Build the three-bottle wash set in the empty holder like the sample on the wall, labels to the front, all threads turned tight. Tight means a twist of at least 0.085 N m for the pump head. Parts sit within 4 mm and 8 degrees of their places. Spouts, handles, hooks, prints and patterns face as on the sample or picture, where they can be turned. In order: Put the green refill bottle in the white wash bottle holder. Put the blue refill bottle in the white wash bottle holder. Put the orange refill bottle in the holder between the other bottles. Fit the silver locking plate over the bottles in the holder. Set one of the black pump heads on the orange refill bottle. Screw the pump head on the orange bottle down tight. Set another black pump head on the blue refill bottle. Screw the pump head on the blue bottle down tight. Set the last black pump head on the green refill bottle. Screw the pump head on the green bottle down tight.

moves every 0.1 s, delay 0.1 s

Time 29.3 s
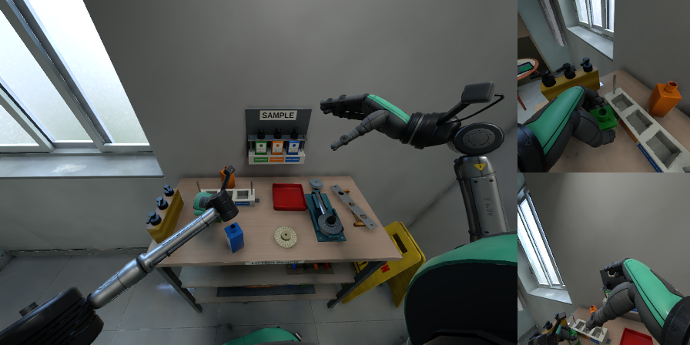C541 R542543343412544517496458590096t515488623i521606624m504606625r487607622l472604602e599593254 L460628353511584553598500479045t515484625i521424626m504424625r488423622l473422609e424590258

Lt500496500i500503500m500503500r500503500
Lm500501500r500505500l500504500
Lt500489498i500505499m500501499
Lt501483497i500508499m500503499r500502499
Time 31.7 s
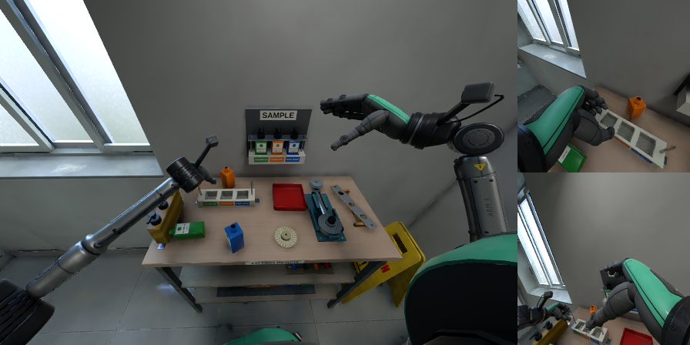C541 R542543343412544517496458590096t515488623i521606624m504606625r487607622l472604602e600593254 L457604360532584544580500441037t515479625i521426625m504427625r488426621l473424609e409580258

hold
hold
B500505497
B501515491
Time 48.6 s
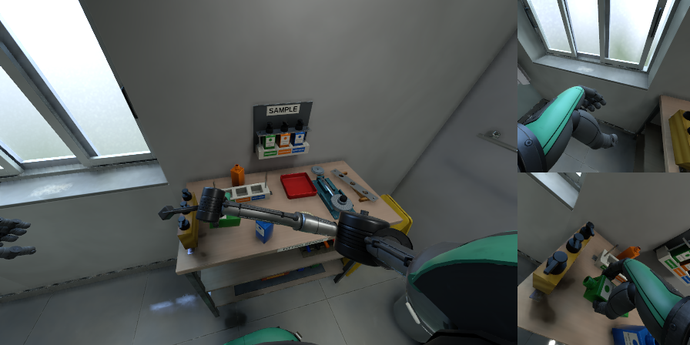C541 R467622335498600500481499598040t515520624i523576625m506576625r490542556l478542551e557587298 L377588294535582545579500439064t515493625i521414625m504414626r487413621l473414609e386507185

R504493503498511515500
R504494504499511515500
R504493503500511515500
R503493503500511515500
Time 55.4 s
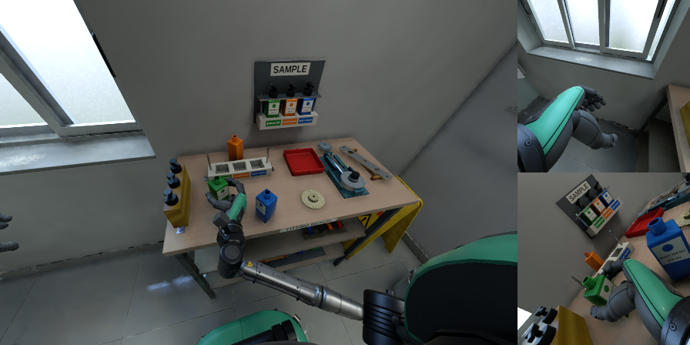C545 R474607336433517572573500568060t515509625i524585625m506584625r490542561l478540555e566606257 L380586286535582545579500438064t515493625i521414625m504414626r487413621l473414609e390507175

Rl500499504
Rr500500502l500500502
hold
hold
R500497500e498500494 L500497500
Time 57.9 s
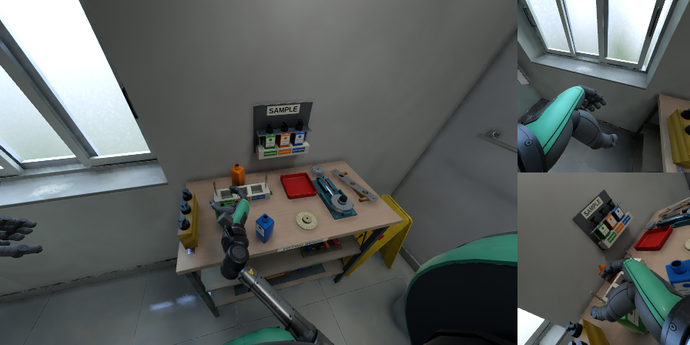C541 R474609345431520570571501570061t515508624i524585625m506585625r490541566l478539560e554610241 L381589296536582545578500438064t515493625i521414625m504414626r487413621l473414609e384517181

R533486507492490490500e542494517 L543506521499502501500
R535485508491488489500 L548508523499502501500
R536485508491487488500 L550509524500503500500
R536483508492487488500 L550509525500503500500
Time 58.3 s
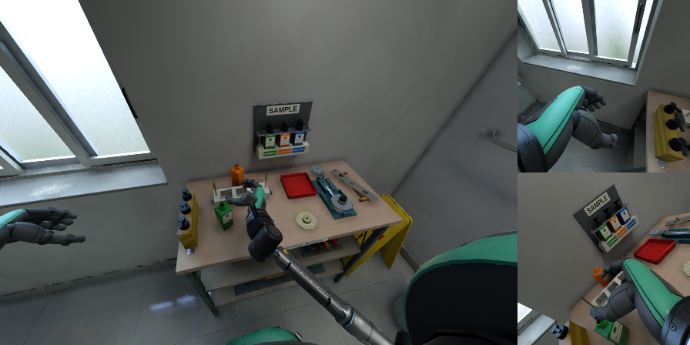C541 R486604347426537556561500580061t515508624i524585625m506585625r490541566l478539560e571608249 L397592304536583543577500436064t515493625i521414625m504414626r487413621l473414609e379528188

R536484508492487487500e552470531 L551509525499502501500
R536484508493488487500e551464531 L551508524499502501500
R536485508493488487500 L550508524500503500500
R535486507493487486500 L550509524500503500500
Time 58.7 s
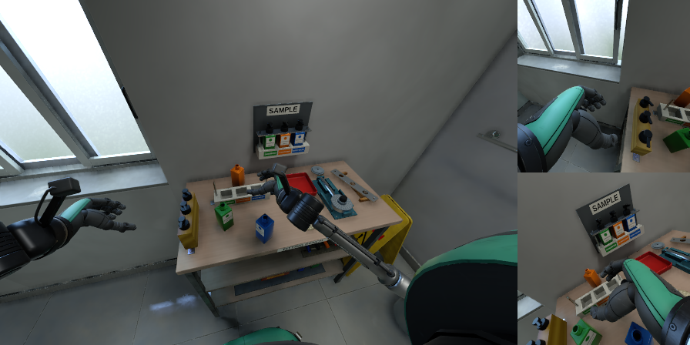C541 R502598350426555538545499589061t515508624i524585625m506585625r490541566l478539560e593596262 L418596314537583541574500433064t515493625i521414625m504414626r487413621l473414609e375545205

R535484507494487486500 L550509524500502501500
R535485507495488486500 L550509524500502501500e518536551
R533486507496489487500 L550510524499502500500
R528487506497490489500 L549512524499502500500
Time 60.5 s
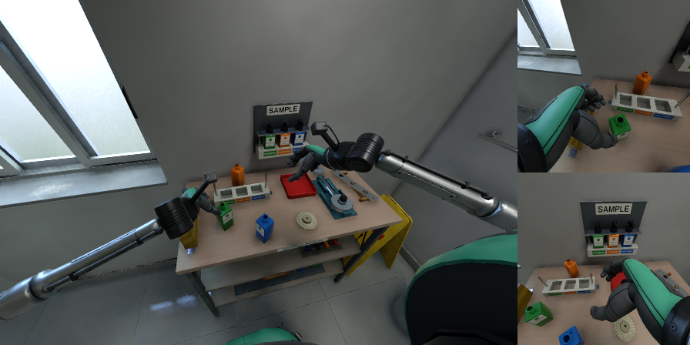C541 R528587354443582509515500599061t515508624i524585625m506585625r490541566l478539560e617560272 L463613338539584538569500428064t515493625i521414625m504414626r487413621l473414609e396577248

L511524511
L511523511
L510521509e512506507
L508517507
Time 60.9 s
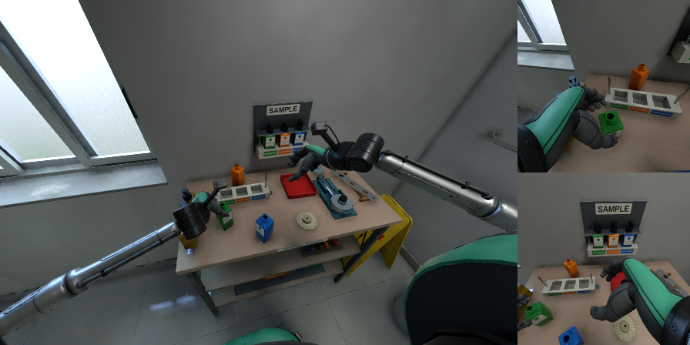C541 R528587354443582509515500599061t515508624i524585625m506585625r490541566l478539560e617560271 L468623343539584537569500428064t515493625i521414625m504414626r487413621l473414609e402581250

L505509505
hold
hold
hold
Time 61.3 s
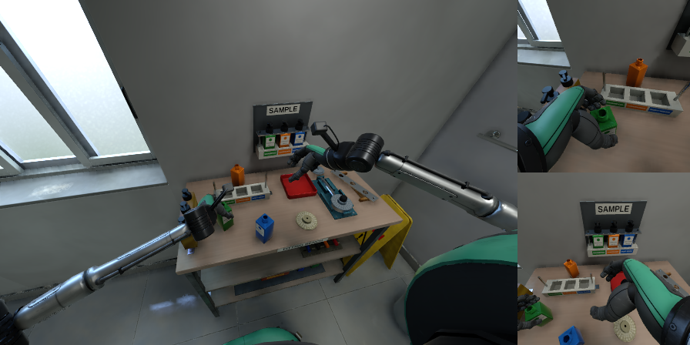C541 R528587354443582509515500599061t515508624i524585625m506585625r490541566l478539560e617560271 L470628345539584538569500428064t515493625i521414625m504414626r487413621l473414609e405583252

hold
hold
hold
L499499500
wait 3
Lt500495500i500506500m500506500r500506500l500506500
Lt500490500i500512500m500511500r500511500l500511500
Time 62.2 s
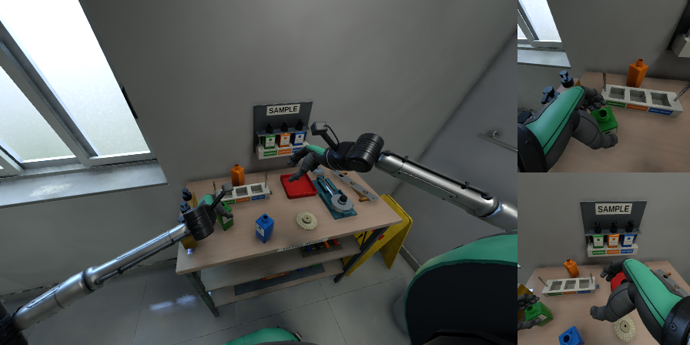C541 R528587354443582509515500599061t515508624i524585625m506585625r490541566l478539560e617560271 L470627345539584538569500428064t515493625i521414625m504414626r487413621l473414609e405583252

Lt500489500i500511500m500512500r500512500l500505500
Lt500491500i500505500m500505500r500505500l500504500
Lt500497500i500503500m500503500r500503500l500502500
Lt500496499r500505500l500506500
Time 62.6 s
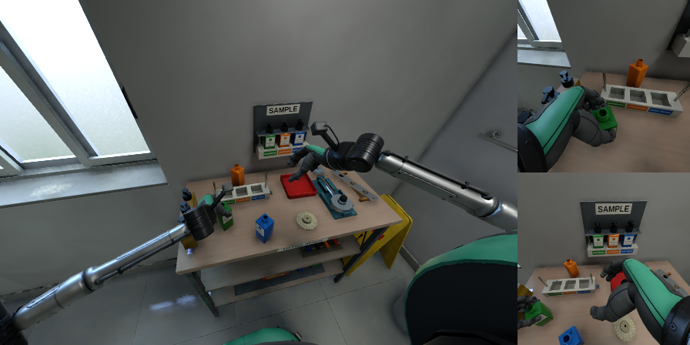C541 R528587354443582509515500599061t515508624i524585625m506585625r490541566l478539560e617560271 L470627345539584538569500428044t515483625i521425625m504424626r488424622l472422609e405583252

Lt500490498i499507499m500504499
Lt501483496i499509498m500504498r500502500
Lr500502499
Lt500482497i500510499m500506499r500503499l500503500
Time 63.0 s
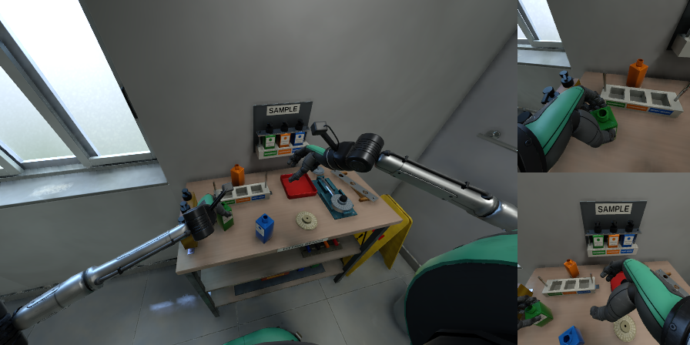C541 R528587354443582509515500599061t515508624i524585625m506585625r490541566l478539560e617560271 L470627345539584538569500428041t516482624i521426625m504426625r487426622l472428609e405583252

Li500511498r500503499
Lr500502500
Lt500483497i500510498
L500495500t500486498i500508499m501504499
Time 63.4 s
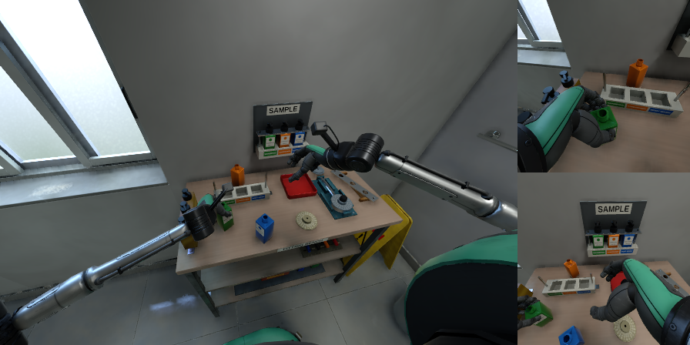C541 R528587354443582509515500599061t515508624i524585625m506585625r490541566l478539560e617560271 L470627345539584538569500428041t516483624i521427625m504427625r487427622l472430609e405583252

L500487500t500488498i500507499
L500476500t499489498i500506499m500503499
L500466499500501500500t499490498
L500459504500503500500e493484508
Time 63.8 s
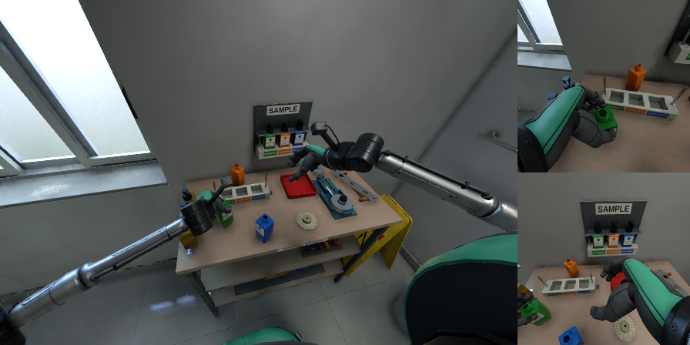C541 R528587354443582509515500599061t515508624i524585625m506585625r490541566l478539560e617560271 L470621345539584538569500428042t515483624i521427625m504426625r487427622l472430609e404581252

L499455512500506500500t500488498e492479513
L497461523500511500500t501485498i500507499m500504499
L497477531500515500500t501483497i500508498
L496489537500518500500
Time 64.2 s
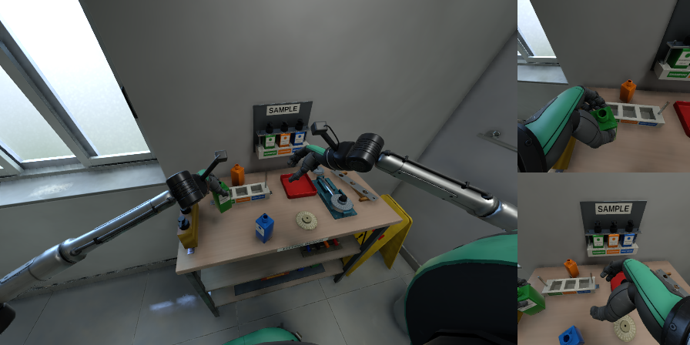C541 R528587354443582509515500599061t515508624i524585625m506585625r490541566l478539560e617560272 L469604352543584532560500420041t515483624i521427625m504426625r487427622l472430609e401574257

L496495538500519500500t500484498
L495498537501518500500
L496501535501517500500
L496508530501514500500e513490516
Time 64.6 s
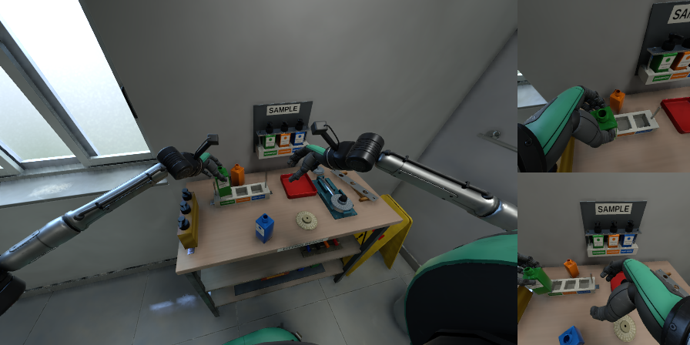C541 R528587354443582509515500599061t515508624i524585625m506585625r490541566l478539560e617560271 L468603367550584519537500407041t515483625i521427625m503426625r487427622l472430609e403568263

L497518523501510500500t500486498i500507499e514496512
R500500500 L498525514501506500500t500488498e513503507
L499525506500503500500t500489498i500506499m501503499
L499518501t500490498
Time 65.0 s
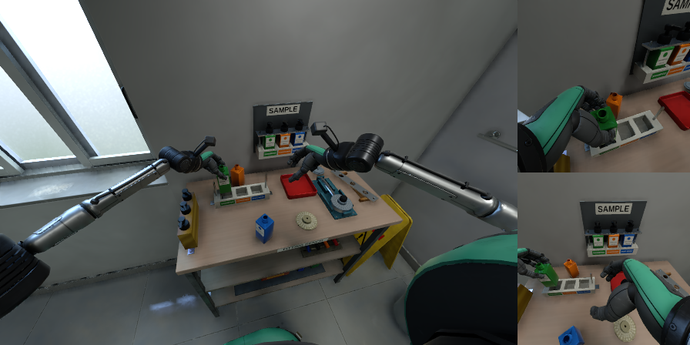C541 R528587355443582509515500599061t515508624i524585625m506585625r490541566l478539560e617561271 L467610375553584513523500403041t515483625i521427625m504426625r487427622l472430609e409566268

L500509500
Lt500486498i500507499m500504499
L500500500t501482497i500509499m500505499
Lt501480497i499510499r501503499
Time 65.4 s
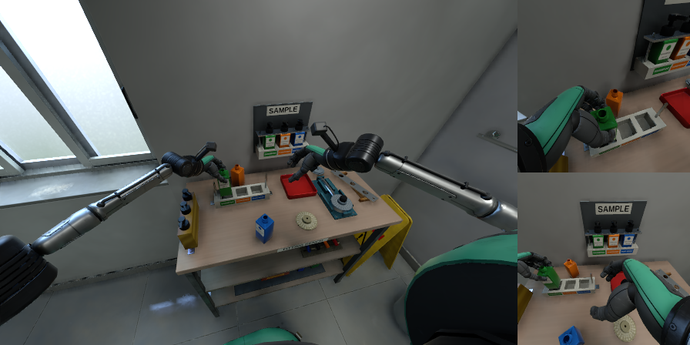C541 R528587355443582509515500599061t515508624i524585625m506585625r490541566l478539560e617561271 L467614375553584512523500403042t515483624i521427625m504426625r487427622l472430609e410568269

L500502499t501481497
L501505500500500501500t501484497i500509498
L501507500t500488498i500507498m500504499r500502500
L501508500501500501500t500491499i500506499m500503500r500501500
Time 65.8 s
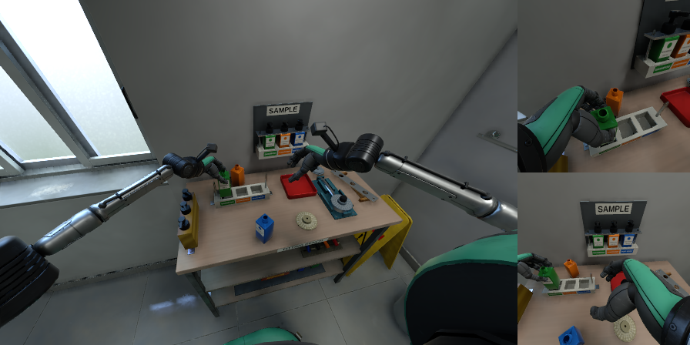C541 R528587355443582509515500599061t515508624i524585625m506585625r490541566l478539560e617561271 L467615375552585512523500403041t516483624i521427626m504426625r488427621l472430609e411568269

L501509500t499493499i500504499
L500510500t499492499
L500511500
L500514500t500491499m500502499
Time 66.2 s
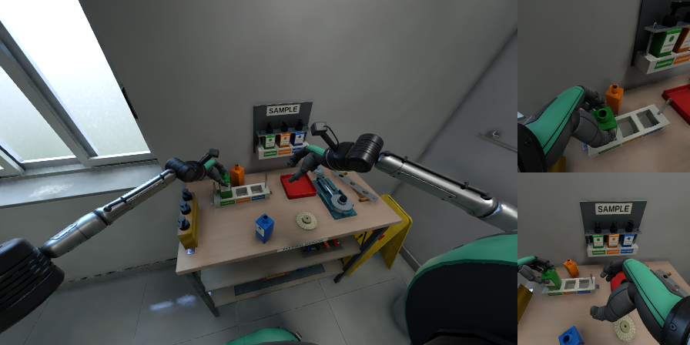C541 R528587355443582509515500599061t515508624i524585625m506585625r490541566l478539560e617561271 L468620376551585513523501403042t515484625i521427625m504426626r488426622l472430609e412570269

L500515500
L499515500t501490499i500505500m500503499
L500512499t501488498i500506499
Lt501487498i500507499m500504499
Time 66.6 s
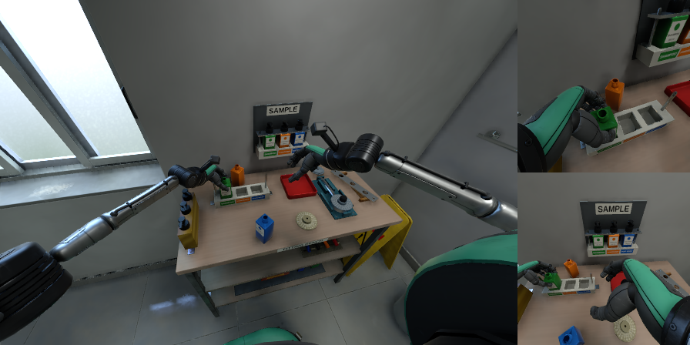C541 R528587355443582509515500599061t515508624i524585625m506585625r490541566l478539560e617561271 L468626375551585513523501403042t515483625i521426625m504426626r488426622l472430609e414572268

Lt500488498
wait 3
Lt500492499i500505499m500503499
Lt500497500i500502500m500501500r500501500
Lt500501500i500499500m500499500r500499500l500499500
Lt500501500i500498500m500498500r500498500l500498500
Lt500502500i500498500m500498500r500497500l500497500
Lt500502500i500498500m500497500r500497500l500497500
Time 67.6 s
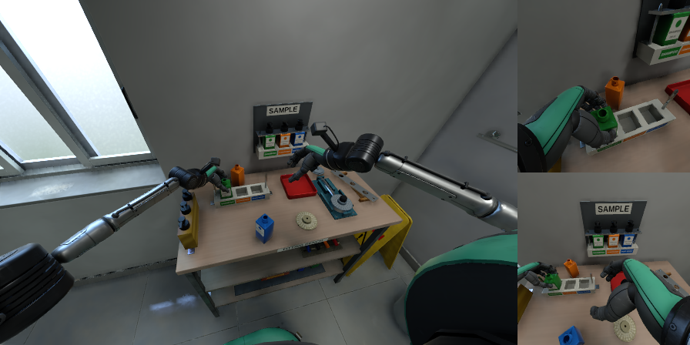C541 R528587355443582509515500599061t515508624i524585625m506585625r490541566l478539560e617561271 L468627375551585513523501403045t516485625i522425625m504425625r488425622l472429609e414573268

Lt500505500i500494500m500494500r500493500l500493500
Lt500508500i500490500m500490500r500489500l500484500
Lr500491500
Lt499503500
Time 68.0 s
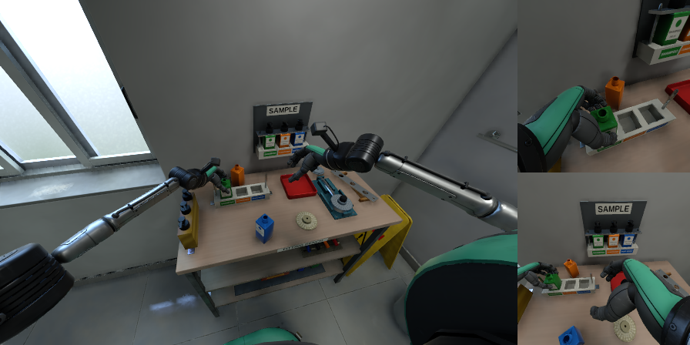C541 R528587355443582509515500599061t515508624i524585625m506585625r490541566l478539560e617561271 L468627375551585513523501403059t516491625i522417626m504417626r487416622l472416610e414573268

Li499498500
L500500500
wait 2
L497494499
L493488498
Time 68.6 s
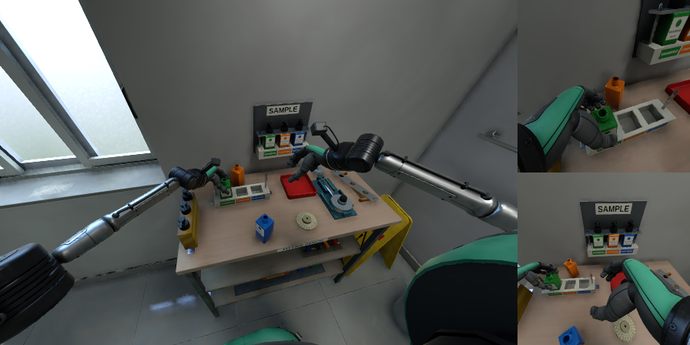C541 R528587355443582509515500599061t515508624i524585625m506585625r490541566l478539560e617561271 L468627375551585513523501403064t515493625i521414626m504414626r487413622l472411609e414573268

L488481498
L486478497e484489497
L485476496
L486476496
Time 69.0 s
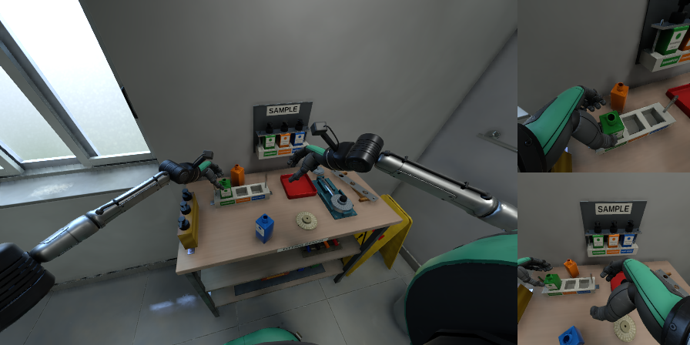C541 R528587355443582509515500599061t515508624i524585625m506585625r490541566l478539560e617560271 L463619374551585513523501403064t515493625i521414626m504414626r487413622l472412609e410570267

L488479497499500500500
L491485498
L495492498
hold
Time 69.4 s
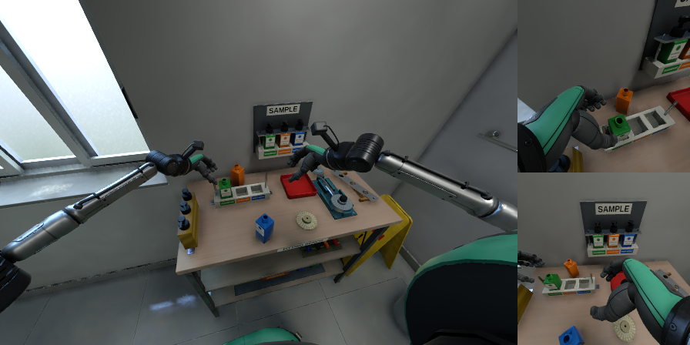C541 R528587355443582509515500599061t515508624i524585625m506585625r490541566l478539560e617560272 L458611373551585513523500403064t515493625i521414626m504414626r487413622l472411609e405566265

hold
hold
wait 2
B505492497
B514479492
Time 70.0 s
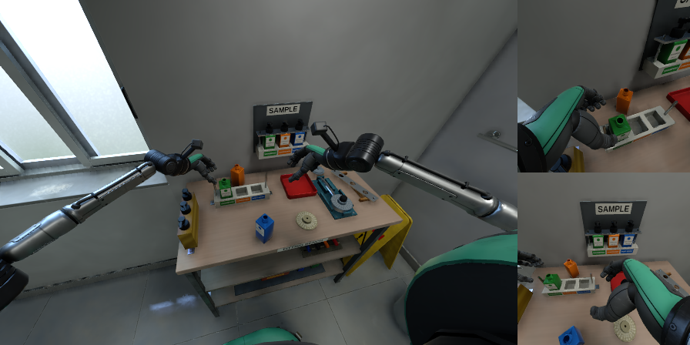C541 R528587355443582509515500599061t515508624i524585625m506585625r490541566l478539560e617560272 L458611373551585512523500403064t515493625i521414626m504414626r487413622l472412609e404566265

B523467487
B526461484
B525462484
B519471488
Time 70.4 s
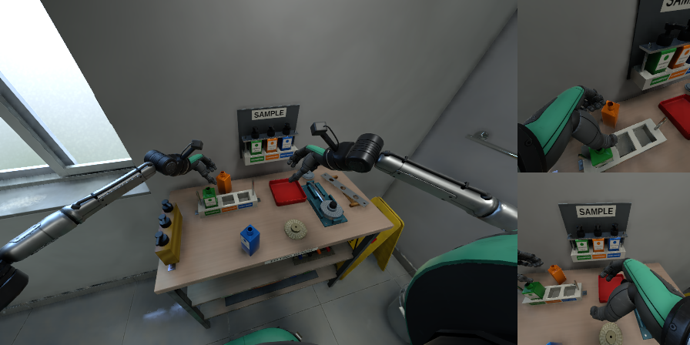C541 R528587354443582509515500599061t515508624i524585625m506585625r490541566l478539560e615560269 L458611373551585512523500403064t515493625i521414626m504414626r487413622l472411609e402566261

B510486494
hold
hold
hold
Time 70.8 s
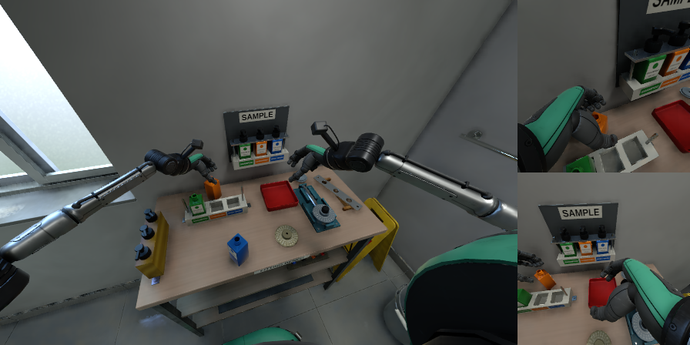C541 R528587355443581509515500599061t515508624i524585625m506585625r490541566l478539560e617560271 L458611373551585512523500403064t515493625i521414626m504414626r487413622l472411609e404566265

hold
hold
hold
hold
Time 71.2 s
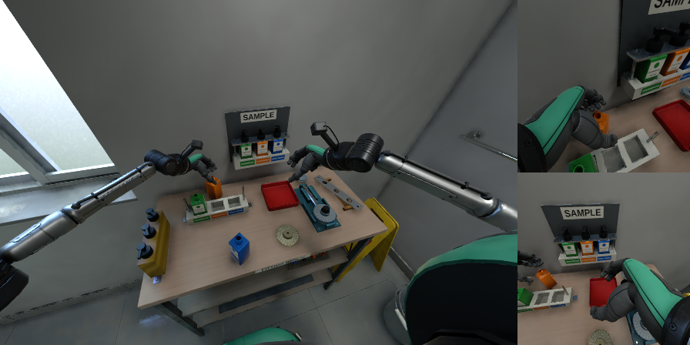C541 R527587354443582509515500599061t515508624i524585625m506585625r490541566l478539560e616560271 L458611373551585512523500403064t515493625i521414626m504414626r487413622l472411609e403566264

hold
hold
hold
L503499496500503500500
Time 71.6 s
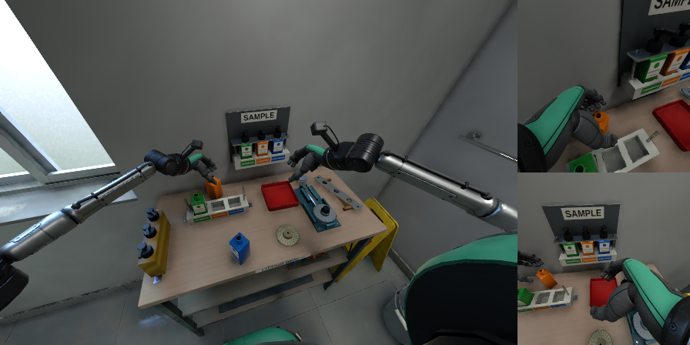C541 R528587355443582509515500599061t515508624i524585625m506585625r490541566l478539560e617560272 L458611373551585512523500403064t515493625i521414626m504414626r487413622l472411609e404566265

L505498489500507500500
L506496481500511500500
L508495476500513500500
L510494472500516500500
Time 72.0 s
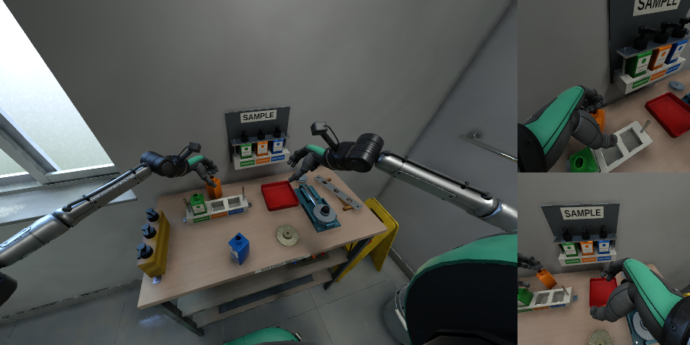C541 R528587355443582509515500599061t515508624i524585625m506585625r490541566l478539560e617560271 L460610367552585506512500401064t515493625i521414626m504414626r487413622l472411609e402566263

L512494470500519501500
L512494469500520501500
L512494468499519500500
L512494467499519500500
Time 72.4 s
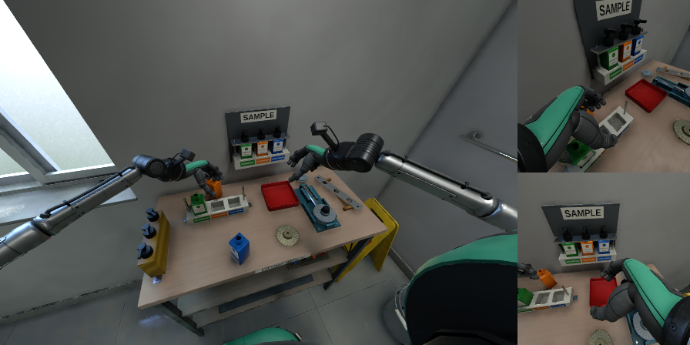C541 R528587355443582509515500599061t515508624i524585625m506585625r490541566l478539560e617560271 L465608354551586493485501401064t515493625i521414626m504414626r487413622l472412609e397566258

L513494467499520500500
L513494468500520500500e495498495
L513494468500520500500e495497496
L513495467500519500500
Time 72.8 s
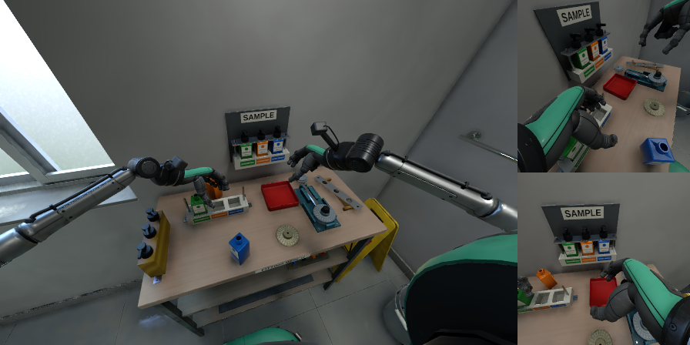C541 R528587355443582509515500599061t515508624i524585625m506585625r490541566l478539560e617560272 L470605339547586479458500409064t515493625i521414626m504414626r487413622l472412609e395566255

L514497467499519501500
L515502468499518501500
L516508470500515500500
L514514477500509500500
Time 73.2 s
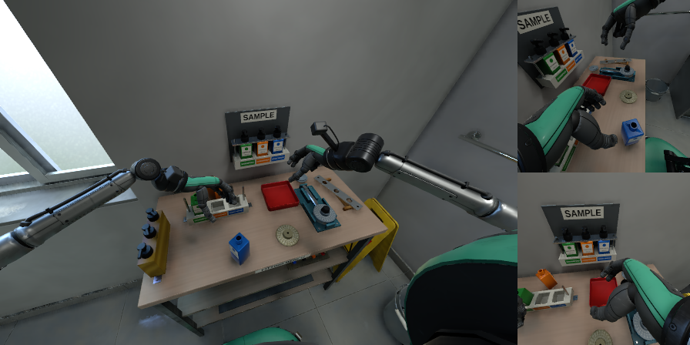C541 R528587355443582509515500599061t515508624i524585625m506585625r490541566l478539560e617560271 L476605325539586467436499423064t515493625i521414626m504414626r487413622l472412609e394566254

L510515486499504500500
L505509494
L501503498
L500500500
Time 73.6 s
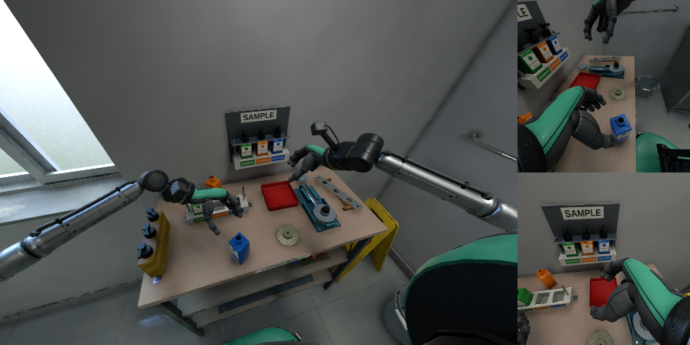C541 R528587355443582509515500599061t515508624i524585625m506585625r490541566l478539560e617560271 L479610320537586464431499427064t515493625i521414626m504414626r487413622l472412609e394569253

hold
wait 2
L503507498
L507515495501500500500
L510522492
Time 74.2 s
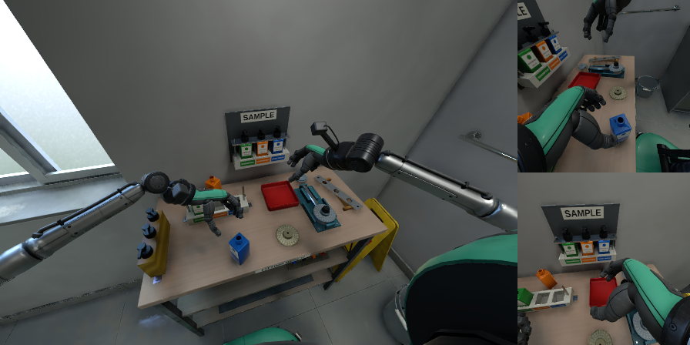C541 R528587355443582509515500599061t515508624i524585625m506585625r490541566l478539560e617560271 L480612319537586464431499427064t515493625i521414626m504414626r487413622l472412609e394570252

L511525491
L512525490
L511524490e504507498
L510521491
